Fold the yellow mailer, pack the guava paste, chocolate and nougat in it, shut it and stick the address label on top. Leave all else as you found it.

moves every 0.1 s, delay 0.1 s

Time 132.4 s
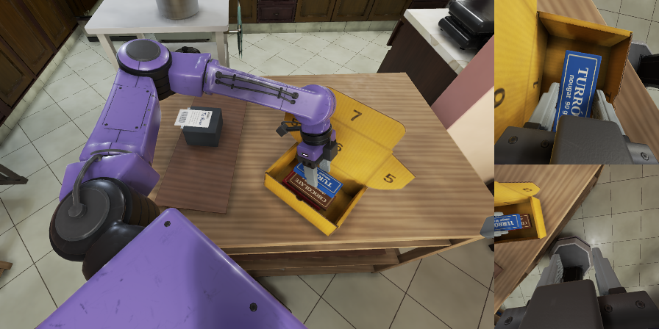C556 R584574270513598516577500436046e619547193 L549635329525594476432500427052e453567348 E540556

L500529500
L500523499
L499516499
L500509500500500500513
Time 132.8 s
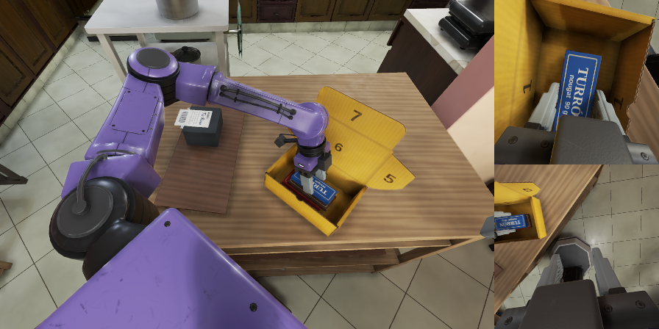C556 R584574270513598516577500436046e618547193 L549645329525594476432500427052e455570348 E540556

hold
L500502500500500500500
hold
hold
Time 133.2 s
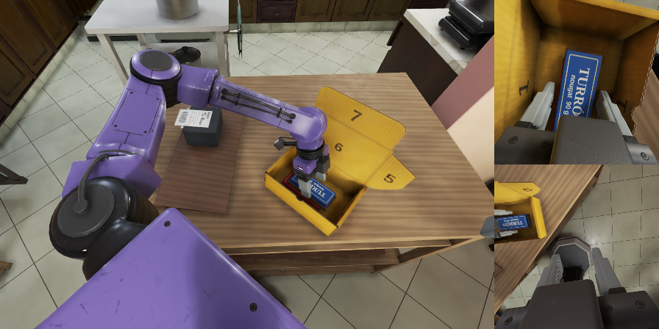C556 R584574270513598516577500436046e619547193 L549648329525594476432500427065e455571349 E540556

hold
R504514508505495503500 L500481500e495496500
R508529516510490506500 L499462501
R511541523514486508500 L494448506497496499500
R513545525516484509532 L487447513493492499500
